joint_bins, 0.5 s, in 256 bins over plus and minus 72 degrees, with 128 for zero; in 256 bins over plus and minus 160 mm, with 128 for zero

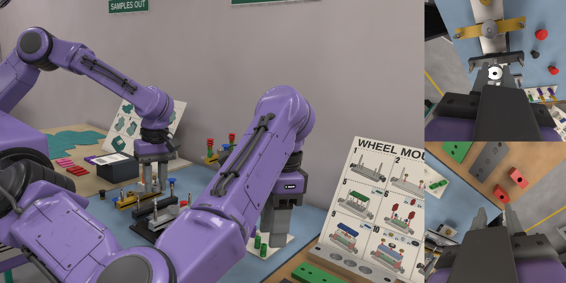R joints 142 97 65 108 -16 -160 119, 370 -498 171, 0 1 -100, -58 -82 0, 38. L joints 145 -14 56 86 -2 -77 158, 390 -126 131, 0 0 -100, 95 -30 0, 27. Torso joints 675. Base. Camera -80 -779 477, 69 67 -27, 70 -71 4

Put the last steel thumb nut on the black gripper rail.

128 128 128 128 128 128 128 103 125 128 129 128 125 128 134 3 128 128 128 128
